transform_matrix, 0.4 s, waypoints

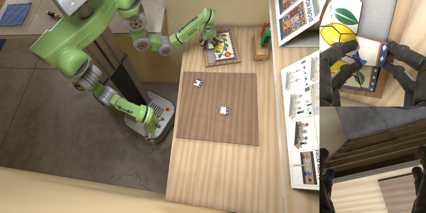R 392 -200 972, 0 0 -100, -19 98 0, 126, tips 18 -74 147, 18 74 147, -18 74 147, -18 -74 147. L 370 493 927, 6 5 -100, -73 -68 -8, 42, tips 18 29 147, 18 -30 146, -18 -24 146, -18 25 146. Base. Camera 754 -343 2050, -35 23 -91, 82 54 -18
right matrix: -0.982 -0.190 -0.002 0.392 -0.190 0.982 -0.003 -0.200 0.002 -0.003 -1.000 0.972; gripper: 0.126; thumb: 0.018 -0.074 0.147; index: 0.018 0.074 0.147; middle: -0.018 0.074 0.147; ring: -0.018 -0.074 0.147
left matrix: 0.679 -0.731 0.058 0.370 -0.734 -0.677 0.052 0.493 0.001 -0.078 -0.997 0.927; gripper: 0.042; thumb: 0.018 0.029 0.147; index: 0.018 -0.030 0.146; middle: -0.018 -0.024 0.146; ring: -0.018 0.025 0.146
base: 0.000 0.000 0.000

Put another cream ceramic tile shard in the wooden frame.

left matrix: 0.678 -0.733 0.054 0.369 -0.735 -0.676 0.054 0.491 -0.003 -0.077 -0.997 0.923; gripper: 0.027; thumb: 0.018 0.019 0.144; index: 0.018 -0.016 0.143; middle: -0.018 -0.011 0.142; ring: -0.018 0.011 0.142
